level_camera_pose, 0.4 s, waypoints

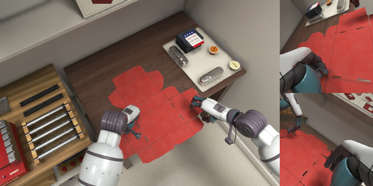R 241 921 366, -24 94 23, -63 -33 70, 62, tips 21 17 153, 30 99 155, 6 99 155. L -88 947 320, -10 99 -11, -38 -15 -91, 62, tips 21 -17 153, 30 -99 154, 6 -99 154. Base. Camera 1754, -4 89 46, 100 5 0
R560730342476594523437467570062t500500500i500500500m500500500 L478737330490599489462485409062t500500500i500500500m500500500 B500500500

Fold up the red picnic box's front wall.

R551733317445573540445432547062 L495738341494600497428493431061
